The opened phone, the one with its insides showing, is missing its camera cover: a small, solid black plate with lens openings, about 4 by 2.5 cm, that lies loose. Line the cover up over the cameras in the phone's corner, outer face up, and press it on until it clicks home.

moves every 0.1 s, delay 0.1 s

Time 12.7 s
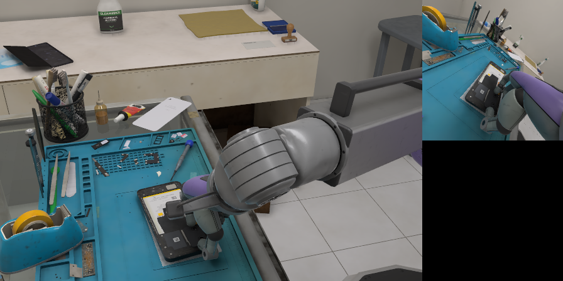C532 R493620377493600499464499593015t517523605i517572605m507533576r492529569l483530562e529575369

Rt500498501i500502500r500500499l501500500
Ri500502500l501500500
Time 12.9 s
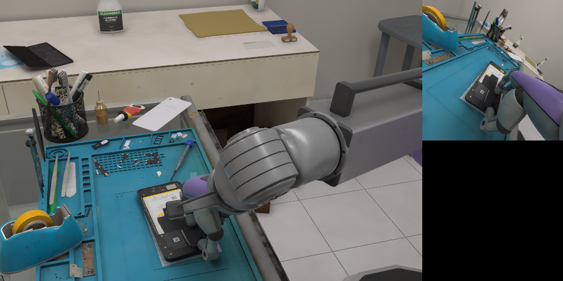C532 R493620377493600499464498593016t517522605i517573605m507533576r492529569l482530561e529575369

Rt500497501i500503500
hold
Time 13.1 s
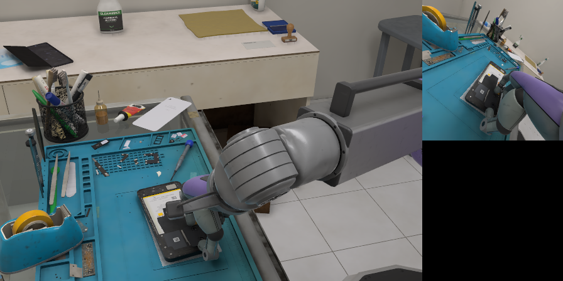C532 R493620377493600499464499593017t517521605i517574605m507533576r492529569l483530561e529575369

Rm500501503r500501503l500500502
hold
